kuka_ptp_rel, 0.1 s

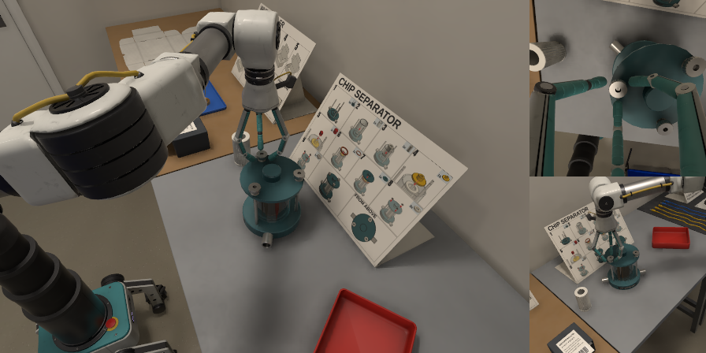R joints 108 27 -105 86 105 -84 166, 654 -110 173, 0 0 -100, -34 -94 0, 37, tips 0 -25 200, 22 13 199, -21 12 200. Torso joints 374. Base. Camera 421 -658 705, 28 64 -72, 91 -41 -1

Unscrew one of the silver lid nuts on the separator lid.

PTP_REL {A1 0.03, A2 -0.05, A3 -0.06, A4 0.01, A5 0.04, A6 0.05, A7 0.04}
GRIP(37.6)
